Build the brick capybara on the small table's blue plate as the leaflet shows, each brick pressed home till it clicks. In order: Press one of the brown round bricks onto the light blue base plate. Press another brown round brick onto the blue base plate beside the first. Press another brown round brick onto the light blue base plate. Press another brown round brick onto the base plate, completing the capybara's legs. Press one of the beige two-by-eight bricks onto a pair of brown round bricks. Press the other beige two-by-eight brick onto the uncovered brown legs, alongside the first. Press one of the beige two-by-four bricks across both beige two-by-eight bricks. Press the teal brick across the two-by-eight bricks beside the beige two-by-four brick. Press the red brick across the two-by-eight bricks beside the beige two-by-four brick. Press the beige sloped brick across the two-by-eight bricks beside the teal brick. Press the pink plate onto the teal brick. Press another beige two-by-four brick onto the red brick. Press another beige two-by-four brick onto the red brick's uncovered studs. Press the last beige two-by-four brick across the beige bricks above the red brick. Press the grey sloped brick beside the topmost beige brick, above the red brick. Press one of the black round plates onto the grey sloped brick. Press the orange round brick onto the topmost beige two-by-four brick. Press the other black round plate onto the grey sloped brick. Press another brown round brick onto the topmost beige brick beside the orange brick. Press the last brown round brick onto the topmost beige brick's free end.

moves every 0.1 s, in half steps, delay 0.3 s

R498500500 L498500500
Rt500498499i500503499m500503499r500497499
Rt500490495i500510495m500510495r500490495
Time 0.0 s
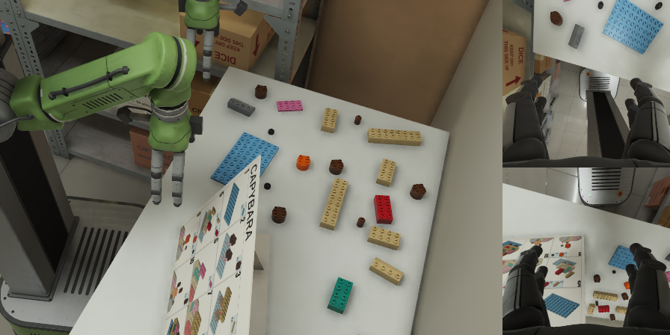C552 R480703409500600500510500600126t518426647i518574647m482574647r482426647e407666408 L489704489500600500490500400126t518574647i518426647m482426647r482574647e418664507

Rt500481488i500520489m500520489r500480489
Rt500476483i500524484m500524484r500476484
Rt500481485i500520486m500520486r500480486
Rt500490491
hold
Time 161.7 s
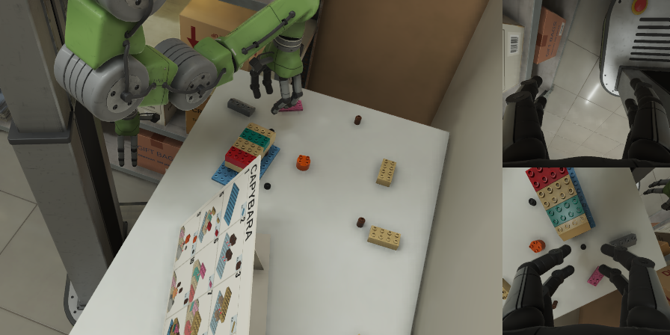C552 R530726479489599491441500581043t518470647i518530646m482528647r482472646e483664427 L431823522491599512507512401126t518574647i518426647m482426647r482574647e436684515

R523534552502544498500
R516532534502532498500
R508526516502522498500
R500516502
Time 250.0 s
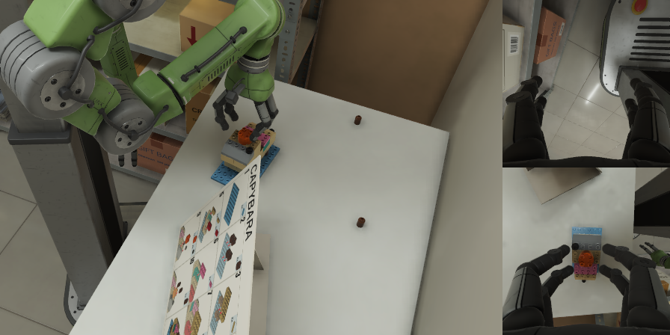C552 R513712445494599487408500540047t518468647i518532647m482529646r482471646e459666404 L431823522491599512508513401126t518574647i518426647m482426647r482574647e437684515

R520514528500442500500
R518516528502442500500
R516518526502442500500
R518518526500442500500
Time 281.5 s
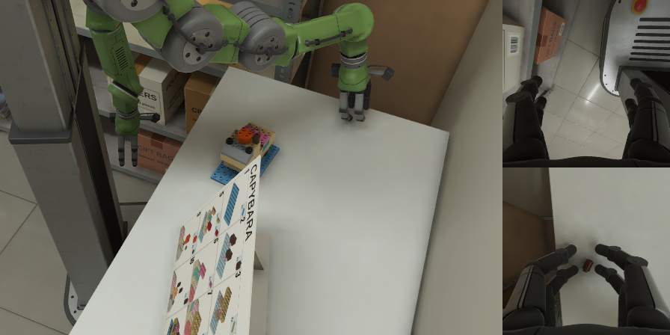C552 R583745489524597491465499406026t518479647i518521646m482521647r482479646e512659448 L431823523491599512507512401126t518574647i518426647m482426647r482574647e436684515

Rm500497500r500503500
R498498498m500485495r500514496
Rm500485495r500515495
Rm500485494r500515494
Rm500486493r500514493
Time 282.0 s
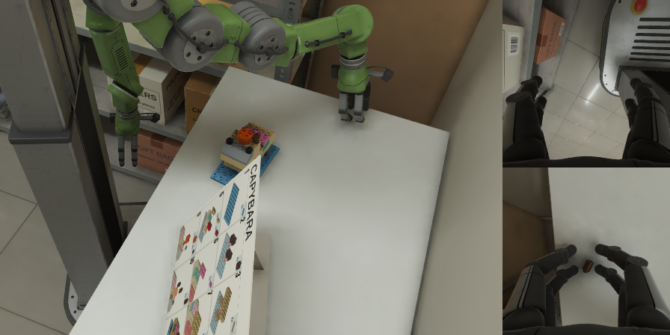C552 R584746489524597491465500406026t518479647i518521646m482521647r482479646e513659448 L431823523491599512507512401126t518574647i518426647m482426647r482574647e436684515

Rm500486492r500514492
Rm500486492r500514492
hold
Rm500486492r500514492
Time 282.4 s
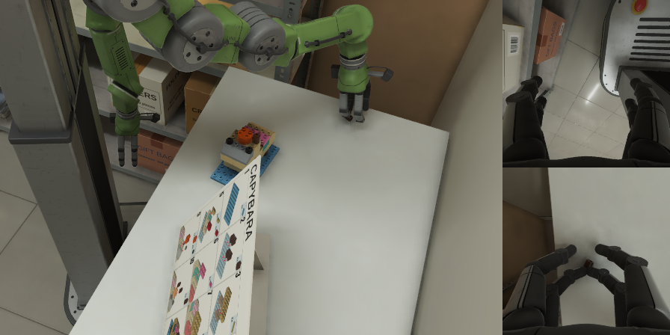C552 R583746489524597491465500406026t518479647i518521646m482506641r482494641e512659448 L431823523491599512507512401126t518574647i518426647m482426647r482574647e436684515

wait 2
Rt500498500i500502500m500518506r500482506
R498496498m500519506r500481506
Rt500498500i500502500
R500496498
R500494498
R498490498m500501500r500499500
R498478498
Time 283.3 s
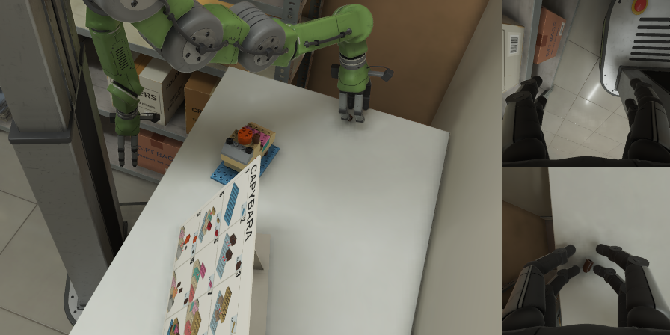C552 R583745489524597491465500406030t518477647i518523646m482521646r482479646e512659448 L431823523491599512508512401126t518574647i518426647m482426647r482574647e436684515

R498464498
R498450498
R498446498
R498464498
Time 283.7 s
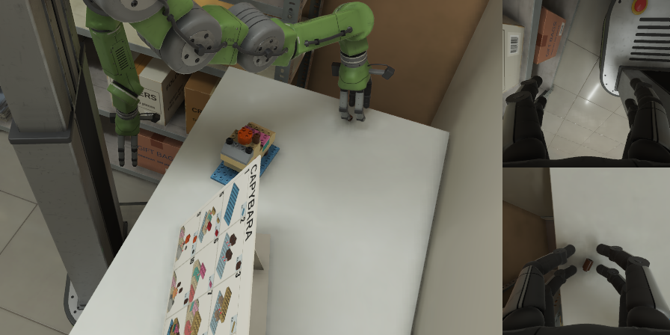C552 R584743489524597491465500406031t518476647i518523646m482524647r482476646e512659448 L431823523491599512507512401126t518574647i518426647m482426647r482574647e436684515

hold
R498498498
hold
R500502498t500502500i500498500m500497500r500502500
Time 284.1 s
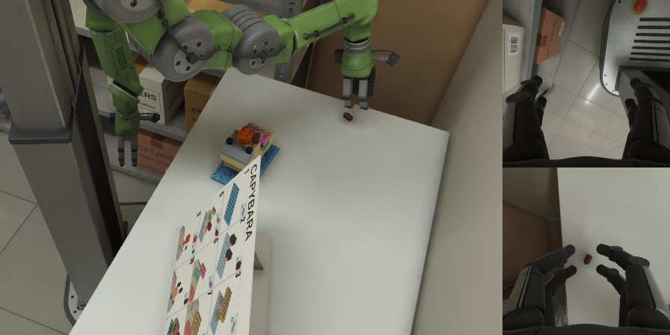C552 R584733489524597491465500406031t518476647i518523646m482524647r482476646e510659446 L431823522491599512508512401126t518574647i518426647m482426647r482574647e436684515

R500514496t500503499i500496499m500496499r500504499
R498526496t500508498i500489497m500489497r500511497
R500538498500502498500t500502500i500498500m500498500r500501500
R500542498t500505499i500494499m500493499r500506499
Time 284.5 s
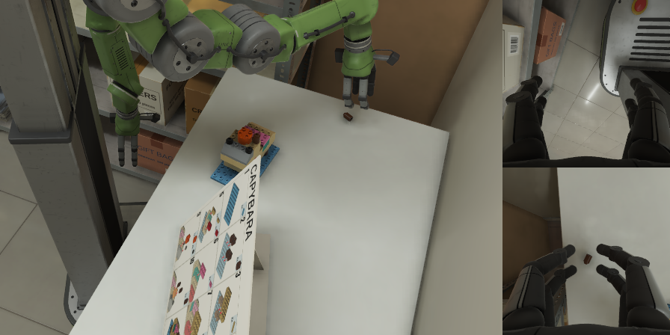C552 R584733489524597491465500406030t518477647i518523646m482524647r482476646e510659446 L431823523491599512508512401126t518574647i518426647m482426647r482574647e436684515

R498538498t500497501i500505502m500504502r500496502
R498530498
R498516498m500505501
hold
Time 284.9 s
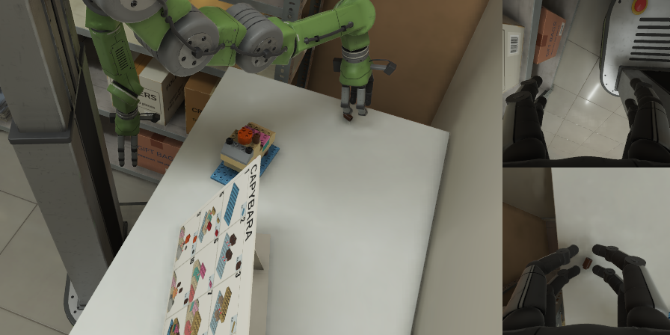C552 R584741489524596490464500407019t518482646i518517645m482517646r482482645e512659447 L431823522491599512507512401126t518574647i518426647m482426647r482574647e436684515

hold
hold
Rm500487497r500512497
Rm500485495r500515495
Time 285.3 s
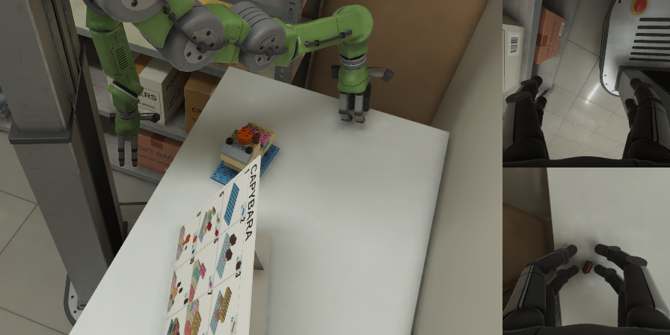C552 R584746489524596490464500407025t518479646i518521647m482521647r482479647e512659448 L431823523491599512507512401126t518574647i518426647m482426647r482574647e436684515

Rm500485494r500515494
Rm500485493r500515493
Rm500486492r500514492
Rm500486492r500514492
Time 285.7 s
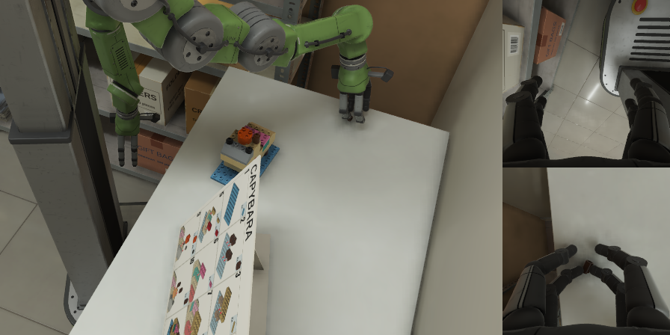C552 R584746489524596490464500407026t518479646i518521647m482510643r482490643e512659448 L431823523491599512507512401126t518574647i518426647m482426647r482574647e436684515

hold
Rm500486492r500514492
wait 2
R500498498t500497500i500503500m500518506r500482506
R500496498m500519506r500481506
Ri500502500
R498496498
R498494498
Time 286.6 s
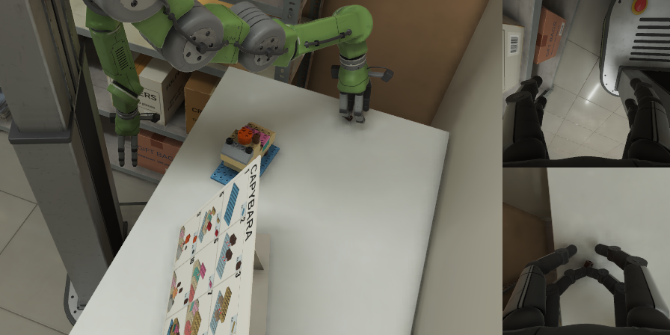C552 R584746489525596490464500407027t518479646i518522647m482506641r482494641e512659448 L431823523491599512508512401126t518574647i518426647m482426647r482574647e436684515

R498490498m500501500r500499500
R498478498
R498462498
R498450498
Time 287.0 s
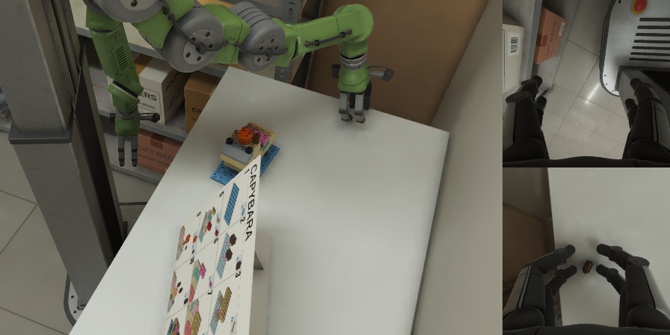C552 R584745489524596491464500407031t518476646i518524647m482524647r482476647e512659448 L431823523491599512508512401126t518574647i518426647m482426647r482574647e436684515

R498446498
R498464498
hold
hold
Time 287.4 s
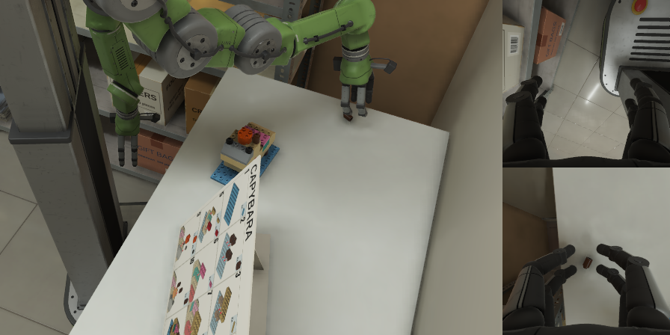C552 R584739489525596491464500407031t518476646i518524647m482524647r482476647e510660447 L431823523491599512508512401126t518574647i518426647m482426647r482574647e436684515

hold
hold
hold
R498498496
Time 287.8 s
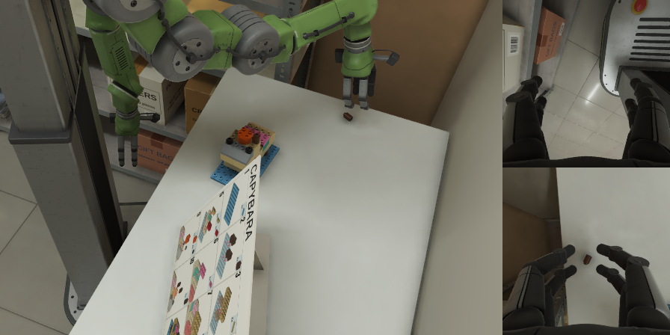C552 R584733489525596491464500407031t518476646i518524647m482524647r482476647e510659446 L431823522491599512507512401126t518574647i518426647m482426647r482574647e436684515

hold
hold
hold
R498514498t500501500i500497500m500498500r500502500
R496530500t500506498i500490497m500490497r500510497
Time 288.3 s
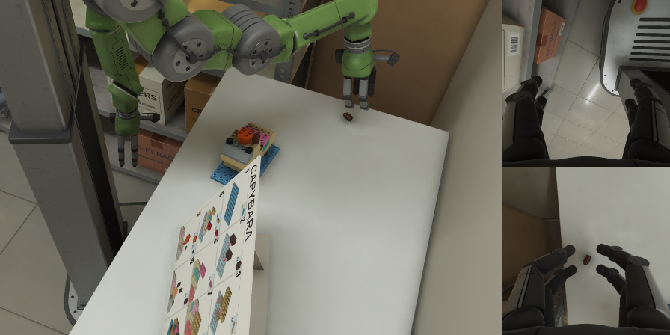C552 R584733489525596490464500407031t518476646i518524647m482524647r482476647e510659446 L431823523491599512507512401126t518574647i518426647m482426647r482574647e436684515

R496540500t500502499i500497499m500497499r500503499
R498542500502498500500t500507498i500490497m500490497r500510497
R498540498t500499501i500504501m500503501r500497501
R498530498t500501500i500498500m500497500r500503500
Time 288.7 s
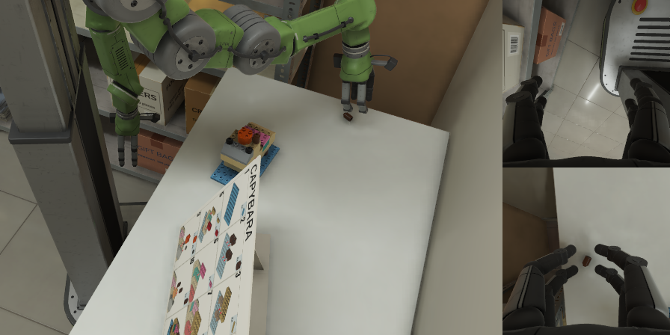C552 R583738489524597490464500407023t518479646i518518646m482519645r482481645e510660446 L431823523491599512507512401126t518574647i518426647m482426647r482574647e436684515

R498516498t500497502i500506502m500505502r500495502
Rt500498501
hold
hold
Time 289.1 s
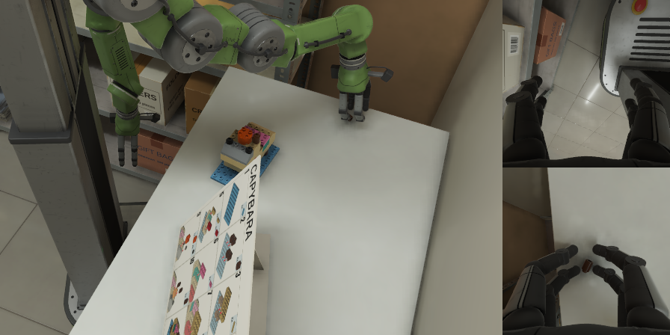C552 R583746489524597491465500406020t518481646i518517645m482517645r482483645e512660448 L431823523491599512507512401126t518574647i518426647m482426647r482574647e436684515

Rm500487496r500513496
Rm500485494r500515494
Rm500485494r500515494
Rm500486493r500514493
Rm500486492r500514492
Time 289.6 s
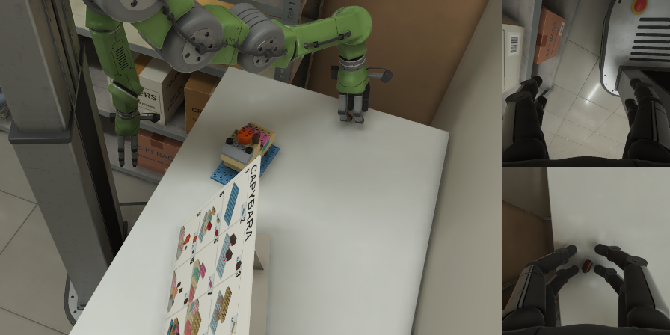C552 R583746489524597491465500406026t518479647i518521647m482519646r482481646e512660448 L431823523491599512507512401126t518574647i518426647m482426647r482574647e436684515

Rm500486492r500514492
hold
Rm500486492r500514492
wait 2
Rt500497500i500503500m500518506r500482506
R500496498m500519506r500481506
Rt500498500m500518506r500482506
R498494498
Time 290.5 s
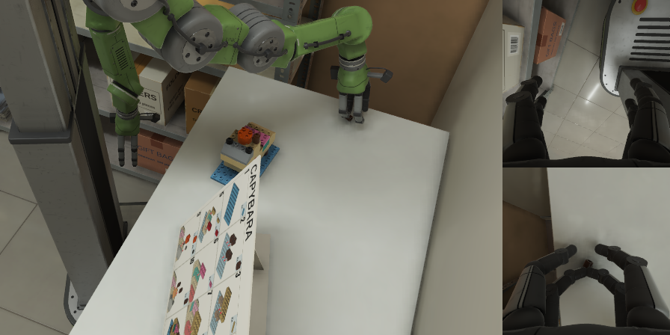C552 R583746489524597491465500406026t518479647i518521647m482505640r482495640e512660448 L431823523491599512507512401126t518574647i518426647m482426647r482574647e436684515

R498494498
R498492498m500501500
R498478498
R498462498
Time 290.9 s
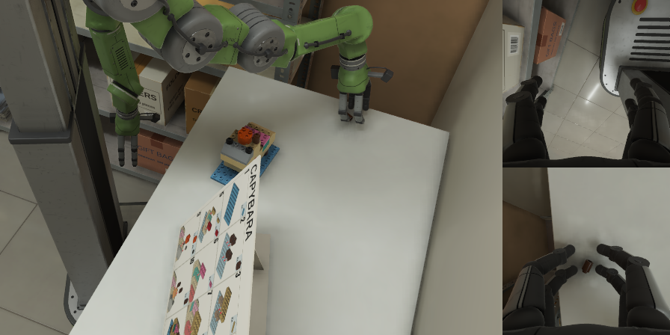C552 R583745489524597491465500406031t518476647i518524647m482523646r482477646e512660448 L431823523491599512507512401126t518574647i518426647m482426647r482574647e436684515

R498450498
R498446498
R498464498
hold
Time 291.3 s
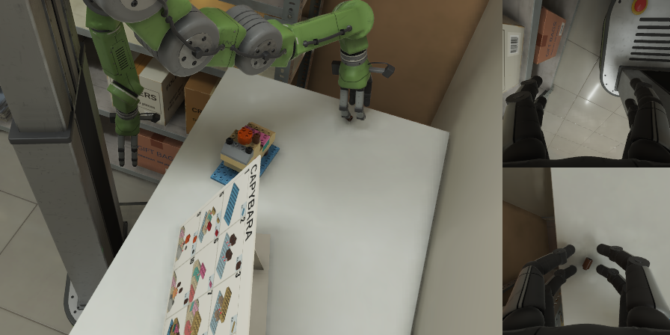C552 R583741489524597491465500406031t518476647i518524647m482524646r482476647e511660447 L431823523491599512508512401126t518574647i518426647m482426647r482574647e436684515

hold
hold
hold
hold
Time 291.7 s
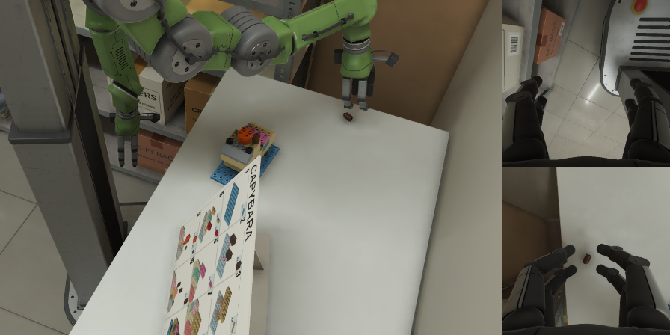C552 R583734489524597491465500406031t518476647i518524647m482524646r482476647e509660446 L431823522491599512508512401126t518574647i518426647m482426647r482574647e436684515

Rt500493502i500507502m500507502r500493502
Rt500480504i500523504m500523504r500477504
Rt500459502i500540502m500537502r500461502
Rt500460499i500542498m500539499r500458498
Rt500471496i500530496m500530496r500470496
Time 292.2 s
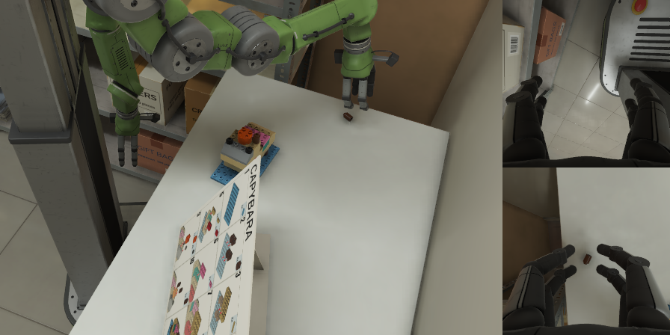C552 R583734489524597491465500406034t518475647i518525647m482525647r482475647e510660446 L431823523491599512507512401126t518574647i518426647m482426647r482574647e436684515

Rt500486496
hold
Rm500503499
Rt500499500
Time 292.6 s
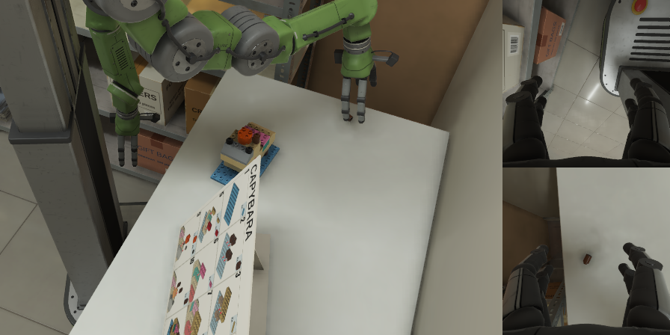C552 R583734489524597491465500406121t518431648i518569648m482566649r482431648e510660446 L431823523491599512508512401126t518574647i518426647m482426647r482574647e436684515

R498498498500504500500t500506501i500498500m500497500r500502500
R498494498500518500500t500514500i500492499m500491500r500508499
R498490500500534502500t500512500i500489500m500488500r500511500
R498488502502546502500t500509499i500490499m500489499r500511499
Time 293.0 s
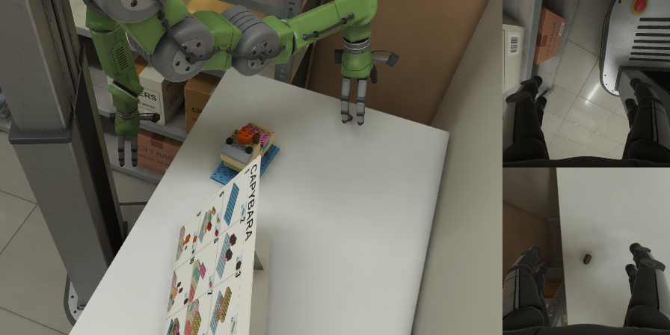C552 R583734489524597491465500406126t518426646i518574647m482574647r482426647e510660446 L431823523491599512507512401126t518574647i518426647m482426647r482574647e436684515

R498486502502554502500t500506500i500489500m500489500r500511500
R496486502502558502500t500505500i500489500m500488500r500511500
R494484502502558502500t500505500i500488500m500487500r500512500
R494486502504558502500t500505500i500489500m500488499r500512500
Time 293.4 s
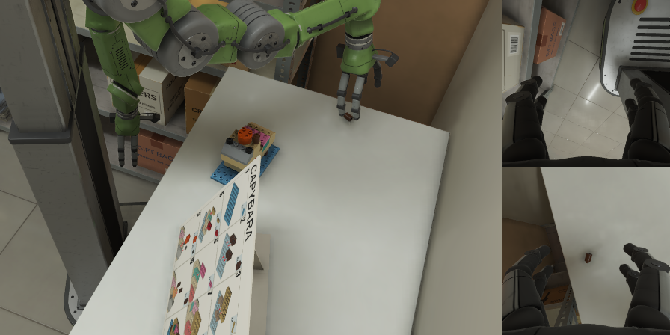C552 R583732489521597487449500414110t518438647i518564647m482563647r482436647e512657449 L431823522491599512507512401126t518574647i518426647m482426647r482574647e436684515

R494486502504556502500t500506500i500489496m500488493r500512496
R494486502504556502500t500508500i500488492m500487488r500512491
R494486502504558502500t500508500i500487487m500487486r500513486
R494486500504558502500t500509496i500488487m500489490r500511487
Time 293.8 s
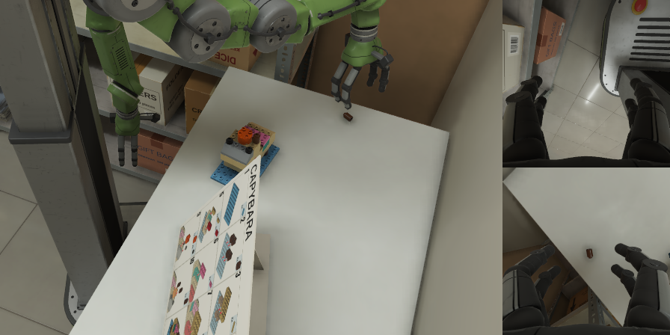C552 R582730490512597481414500449087t518446647i518549647m482547646r482451647e517651453 L431823523491599512507512401126t518574647i518426647m482426647r482574647e436684515

R494486500502556500500t500509492i500489491m500490495r500510492
R492486502502556500500t500509489i500490496m500491498r500510497
R492488502504558500500t500512487i500494499m500494499r500506499
R492488502504558498500t500510491i500495500m500496500r500505500
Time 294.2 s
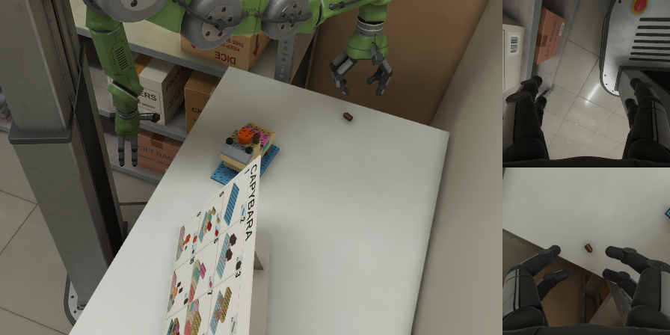C552 R581727491502598481400500490061t518456646i518533635m482531632r482468634e522646455 L431823523491599512508512401126t518574647i518426647m482426647r482574647e436684515

R492486502504558498500t500508495i500497500r500503500
R490490502504556500500t500506499
R490492502504556498500t500506500
R490498502502558498500
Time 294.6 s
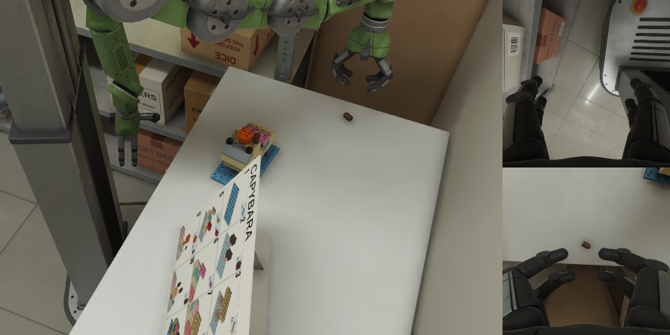C552 R580724492495599484406501534038t518470632i518524631m482523630r482476631e524644455 L431823523491599512508512401126t518574647i518426647m482426647r482574647e436684515

R490506502502558498500t500504499i500496498m500496498r500504498
R492508502502556498500t500501500i500499500m500500499r500501500
R492512500502556498500m500501500r500499500
R496512498502558496500i500502501m500502501r500498501
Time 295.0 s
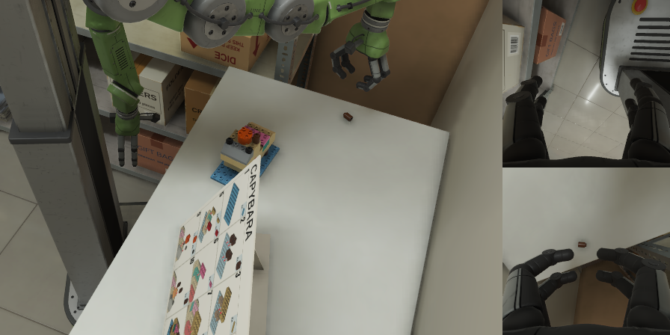C552 R578723493490599489429500570029t518477631i518522631m482522631r482478631e523646453 L431823523491599512508512401126t518574647i518426647m482426647r482574647e436684515

R496512498502558496500
R496510498502556496500i500501500
R498512498500556496500
R498512498500558496500
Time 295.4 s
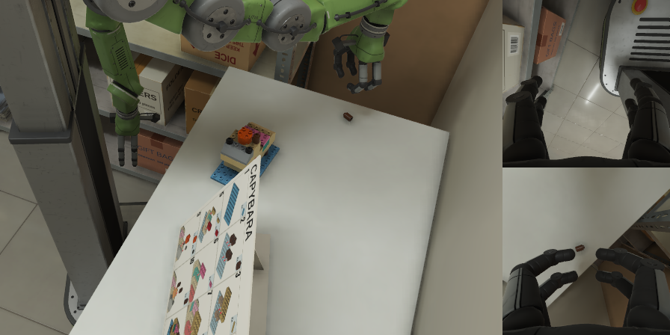C552 R576726493489599495460500592026t518478631i518521630m482521630r482479630e522650451 L431823523491599512507512401126t518574647i518426647m482426647r482574647e436684515

R496512498500558496500
R498512496500558496500
R498512498500558496500
R498512498500558498500
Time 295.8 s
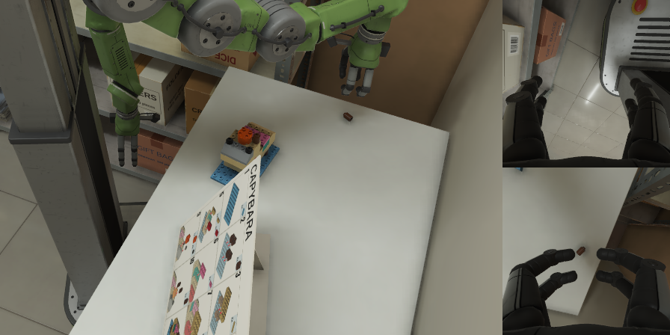C552 R576729494491600500509501600028t518478631i518522631m482522631r482478631e520654449 L431823523491599512508512401126t518574647i518426647m482426647r482574647e436684515

R498512498500556498500
R498510498498548498500
R496508498498538498500
R498502498500522498500
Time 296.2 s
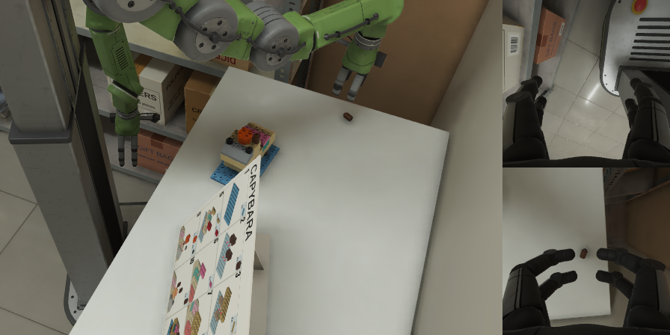C552 R576732494494600503550500586028t518478631i518522631m482522631r482478631e518658447 L431823522491599512507512401126t518574647i518426647m482426647r482574647e436684515

hold
hold
hold
R498504498 L498504498e500504500
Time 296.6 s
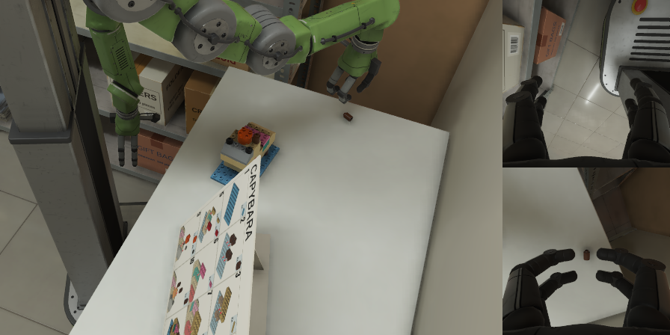C552 R576734494496600504573500569028t518478631i518522631m482522631r482478631e517660446 L431823523491599512507512401126t518574647i518426647m482426647r482574647e436684515

R498518498e500518500 L498518498e500518500
R498532498e500534500 L500534500e500534500
R498540498e500542500 L500542500e502542500
R498538498e500542500 L500540498e496540502
R498524498e500530500 L500526498e494528502
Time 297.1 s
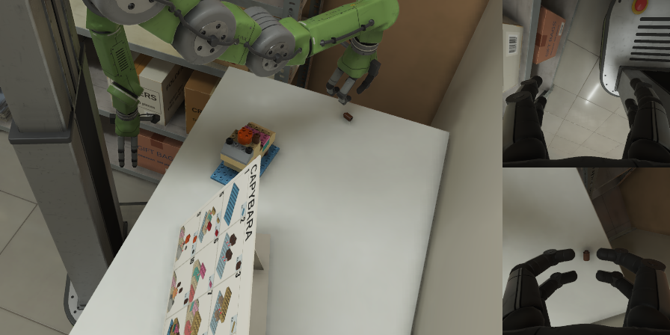C552 R576736494496600504573500569028t518478631i518522631m482522631r482478631e517661446 L431824522491599512508512401126t518574647i518426647m482426647r482574647e436685515

R498508498 L498510500e498512500
hold
hold
hold
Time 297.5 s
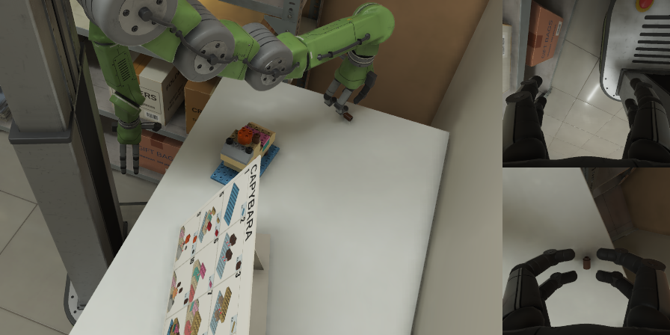C552 R576743494496600504573500569028t518478631i518522631m482522631r482478631e517670446 L431832522491599512508512401126t518574647i518426647m482426647r482574647e436694515

R500510500500502500500
R500522500
R498530500
R498534498
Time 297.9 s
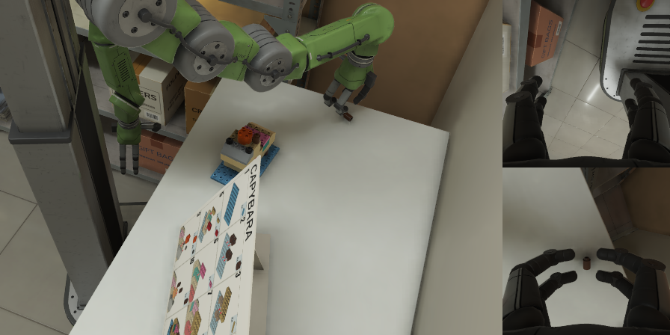C552 R576744494496600504573500569028t518478631i518522631m482522631r482478631e517670446 L431833523491599512508513401126t518574647i518426647m482426647r482574647e436694515

R498528498
R498520498500502498500
R498510498
hold
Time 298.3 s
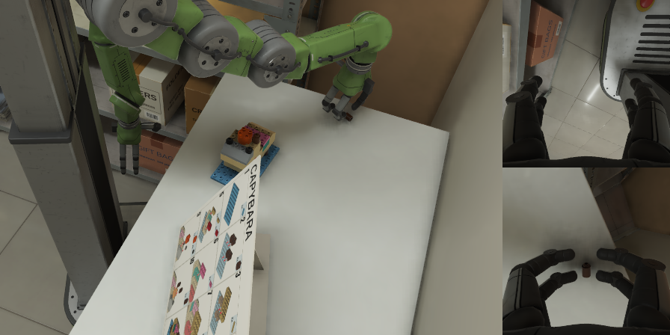C552 R576750494496600504573500568028t518478631i518522631m482522631r482478631e518668448 L431833523491599512507512401126t518574647i518426647m482426647r482574647e436694515

hold
Rt500503500i500497500m500497500r500503500
Rt500506500i500495500m500495500r500505500
Rt500505500m500495500r500505500
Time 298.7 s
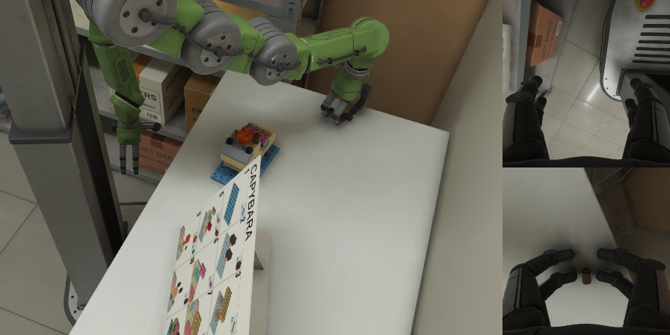C552 R576753494497600504574500567028t518478631i518522631m482522631r482478631e519667448 L431833523491599512508512401126t518574647i518426647m482426647r482574647e436694515

Rt500504500i500495500m500495500r500505500
Ri500495500m500495500r500505500
Rt500502500i500495500m500495500r500505500
Rt500503500i500495500m500495500r500505500
Rt500504500i500495500m500500499r500500499
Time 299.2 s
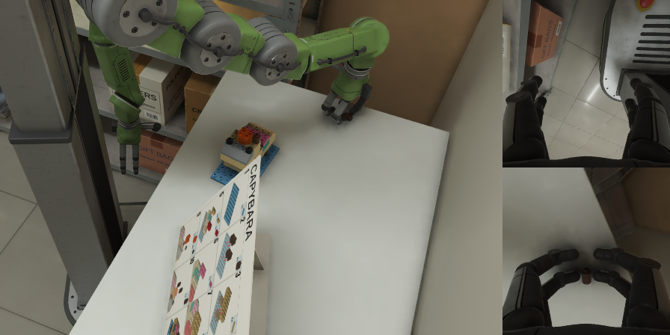C552 R576753494497600504574500567017t518483631i518517631m482517631r482483631e519667448 L431833523491599512507512401126t518574647i518426647m482426647r482574647e436694515

Rt500504500i500495500m500500499r500500499
R498500498t500504500i500495500
Rt500504500i500495500
Rt500504500i500496500
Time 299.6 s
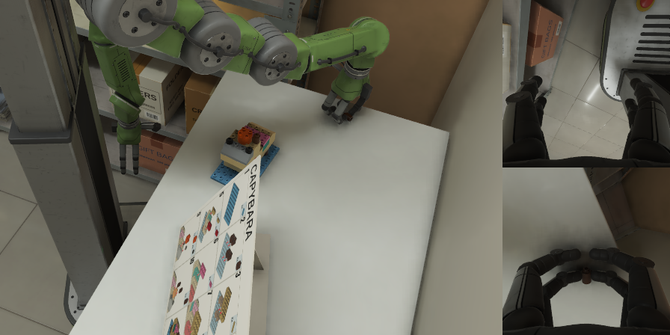C552 R576753494497600504574500567008t518487631i518511631m482514631r482486631e519667448 L431833523491599512508512401126t518574647i518426647m482426647r482574647e436694515

Rt500504500i500497500
Rt500504500
Rt500500498i500498498m500498499r500502499
Rt500500498i500496497m500497498r500503498
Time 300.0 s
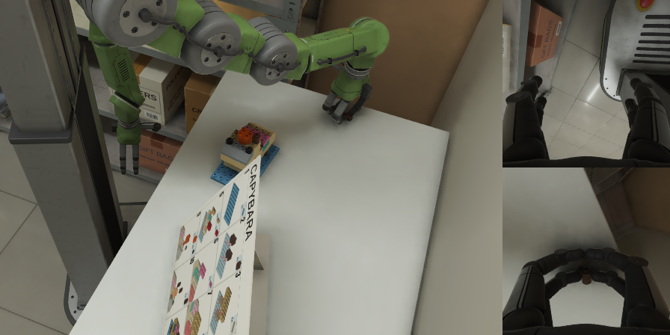C552 R576753494497600504574500567000t518491631i518506631m482514631r482486631e519667448 L431833523491599512507512401126t518574647i518426647m482426647r482574647e436694515

Rt500501498i500495497m500496498r500504498
Rm500496499r500504499
hold
hold
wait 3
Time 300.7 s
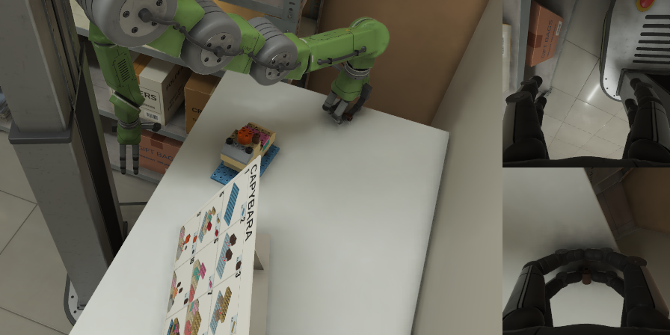C552 R576753494497600504574500567000t518492630i518504630m482514630r482486630e519667448 L431833523491599512507512401126t518574647i518426647m482426647r482574647e436694515

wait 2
Ri500497499
hold
Rt500501499
hold
R498498498500498500500
R498488498500490500500i500498498
R498476496500480500500
R496474492500468500500
R494476492500458500500
R494478490500454500500
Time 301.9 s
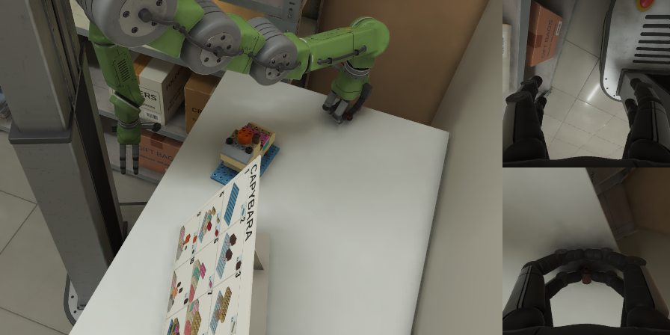C552 R576752494496600503572500570000t518491630i518504630m482513631r482486631e519667448 L431833523491599512507512401126t518574647i518426647m482426647r482574647e436694515

R496480488500452500500
R498484488500452500500
R498488488500452500500
R500490488500450500500
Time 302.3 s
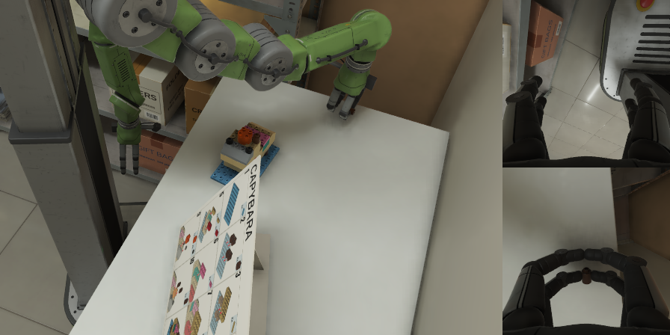C552 R575747492496600502549500587000t518492630i518504630m482513631r482487631e517670446 L431833523491599512508512401126t518574647i518426647m482426647r482574647e436694515

R500494486500448500500
R498496486500448500500
R500498486500448500500
R502498486500448500500
